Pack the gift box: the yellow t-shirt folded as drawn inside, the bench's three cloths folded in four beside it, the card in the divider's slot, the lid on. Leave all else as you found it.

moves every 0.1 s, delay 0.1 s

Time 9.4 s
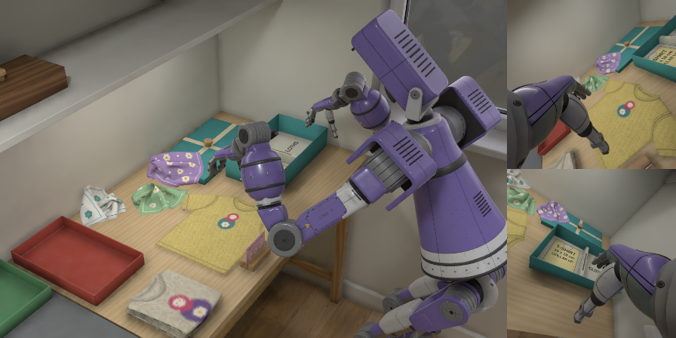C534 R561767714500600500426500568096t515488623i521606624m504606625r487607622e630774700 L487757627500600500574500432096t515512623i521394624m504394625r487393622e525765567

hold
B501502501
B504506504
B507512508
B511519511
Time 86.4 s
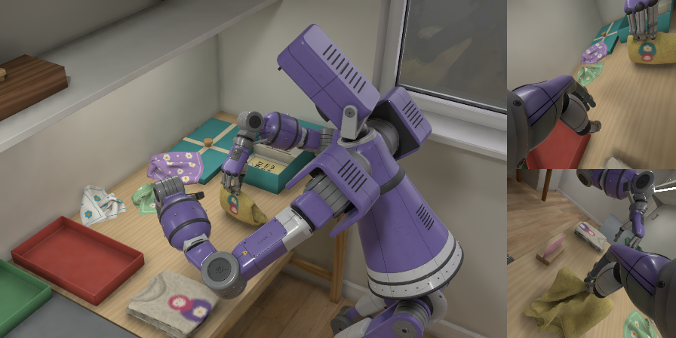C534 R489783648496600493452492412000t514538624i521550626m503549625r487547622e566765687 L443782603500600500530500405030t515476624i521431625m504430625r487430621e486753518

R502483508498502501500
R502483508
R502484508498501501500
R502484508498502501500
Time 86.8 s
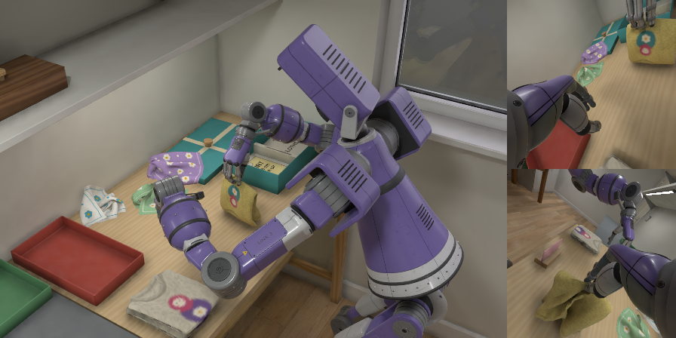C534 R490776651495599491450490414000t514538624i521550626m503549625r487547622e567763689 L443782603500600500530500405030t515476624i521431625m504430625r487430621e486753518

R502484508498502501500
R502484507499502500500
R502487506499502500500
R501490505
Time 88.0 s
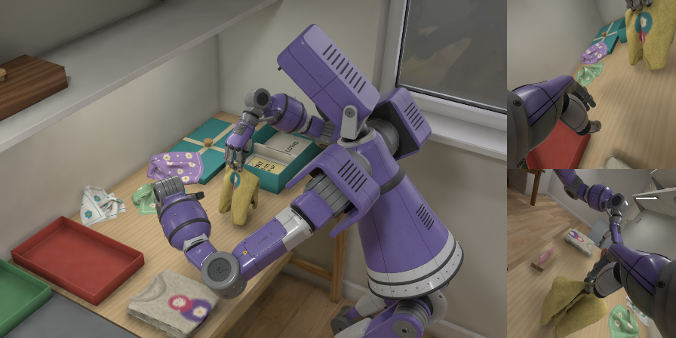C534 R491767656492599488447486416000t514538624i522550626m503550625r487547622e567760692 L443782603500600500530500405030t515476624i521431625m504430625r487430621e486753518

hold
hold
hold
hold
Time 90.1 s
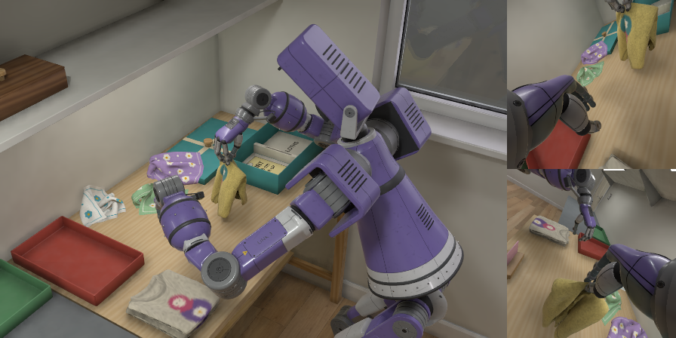C534 R481764661488599492419486443000t514538624i522550625m503550625r487547622e567759692 L443782603500600500530500405030t515476624i521431625m504430625r487430621e486753518

R488498507500515500500
R488498507501514500500
R487499507501514500500
R487499506500514500500
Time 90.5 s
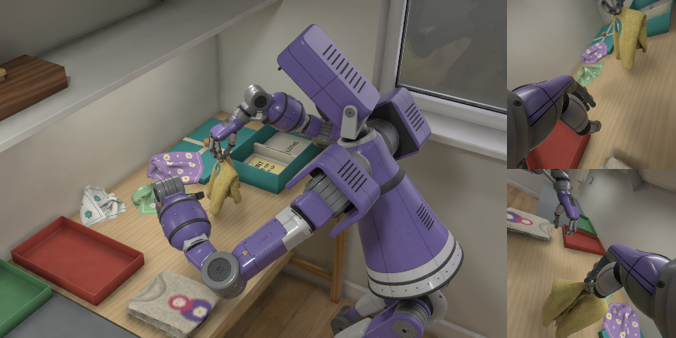C534 R476764664487599495409486462000t513538624i522550625m503550625r487547622e565758692 L443782603500600500530500405030t515476624i521431625m504430625r487430621e486753518

R487499506500514501500
R487499507500514501500
R486500508500514501500t506532485
R486501508500514500500
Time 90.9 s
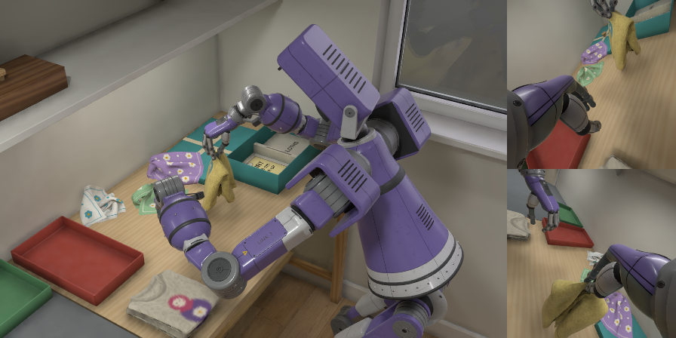C534 R471763667486599497403486481000t513538624i522549625m503550625r487547622e562758690 L443782603500600500530500405030t515476624i521431625m504430625r487430621e486753518

R485500509501514501500
R483500509501514501500
R482501509501514501500
R482501509500514501500
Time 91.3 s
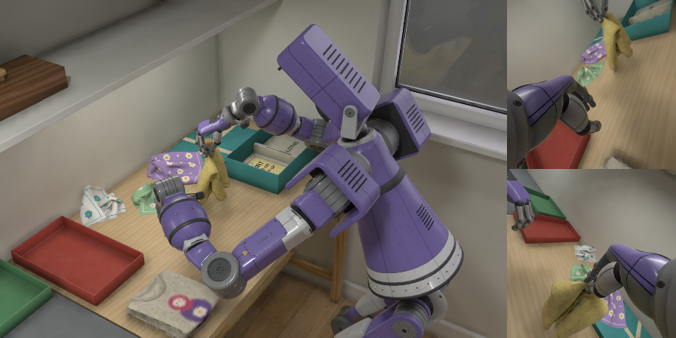C534 R464764671485599500401485501000t513538624i522550625m503550625r487547622e558758688 L443782603500600500530500405030t515476624i521431625m504430625r487430621e486753518

R483501510500514501500
R484501509501514501500
R484501509501514501500
R485502508500514501500
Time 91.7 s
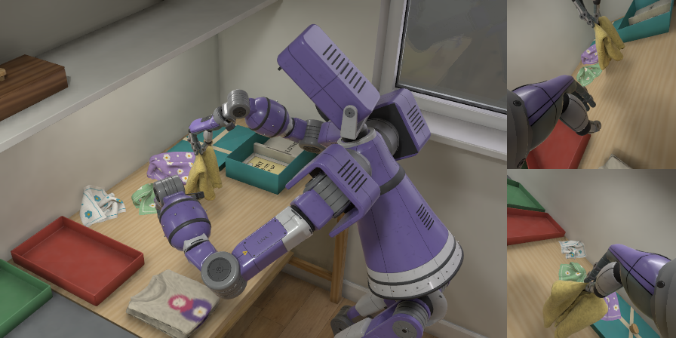C534 R457764675484599504404484521000t513538624i522550625m503550626r487547622e553756684 L443782603500600500530500405030t515476624i521431625m504430625r487430621e486753518

R486502507500514501500
R489502506501515501500
R491502505501514501500
R494503503500513501500
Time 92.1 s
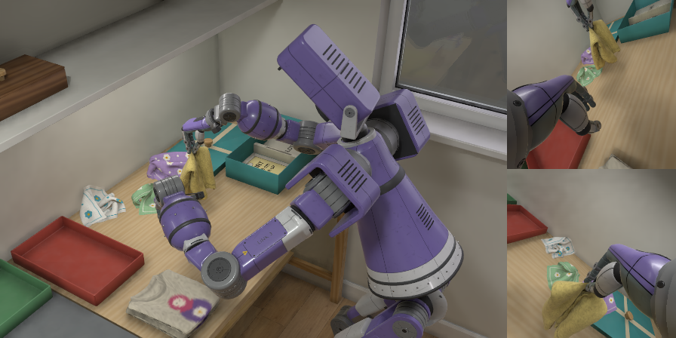C534 R451765678484599507410483541000t513539624i522549625m503550626r487547622e547755680 L443782603500600500530500405030t515476624i521431625m504430625r487430621e486753518

R496504501500512500500
R501508499500508500500
R505513497
R509518495
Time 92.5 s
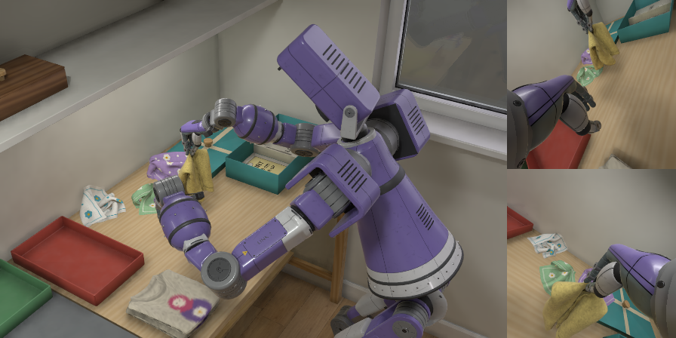C534 R450768678485598509417483553000t513539624i522549625m503550626r487547622e545755677 L443782603500600500530500405030t515476624i521431625m504430625r487430621e486753518

R511520493
R512519492e512513502
R512516492e512511503
R514513492
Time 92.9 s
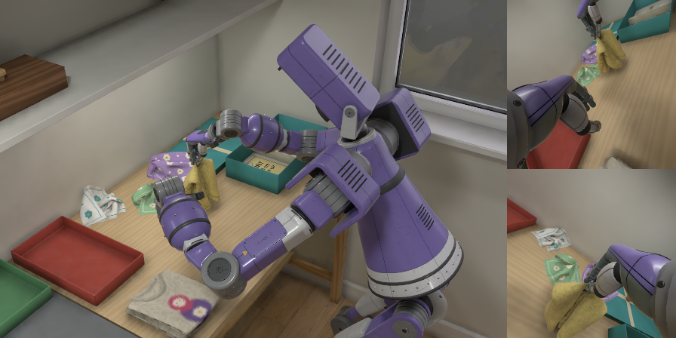C534 R455775675485598509417482552000t513539624i522549625m503550626r487547622e549761677 L443782603500600500530500405030t515476624i521431625m504430625r487430621e486753518

R515511490 L500500500500499500500
R516509489
R517508490
R517508489
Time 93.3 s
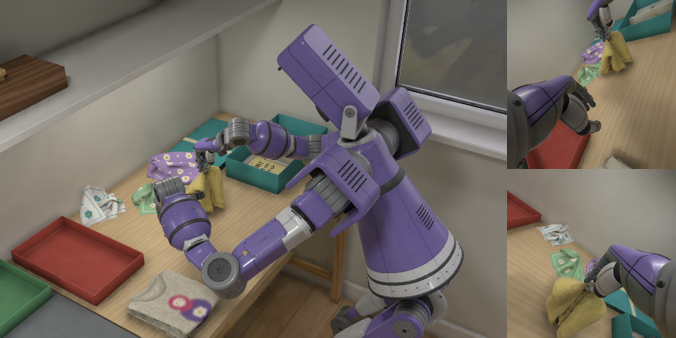C534 R461780671485598509417482552000t513539624i522549625m503550626r487547622e554766677 L443782603500600500531500405030t515476624i521431625m504430625r487430621e486753518

R517508489
R516508490
R517508490
R517507489
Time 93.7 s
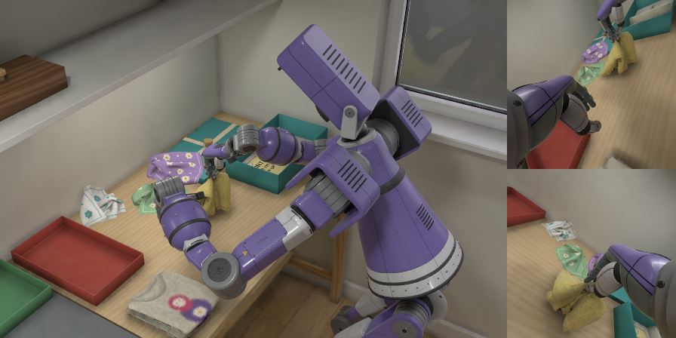C534 R468783668485598509417482552000t513539624i522549625m503550626r487547622e560770677 L443782603500600500531500405030t515476624i521431625m504430625r487430621e486753518

R517507489
R516508489e510506501
R516507490
R516507490
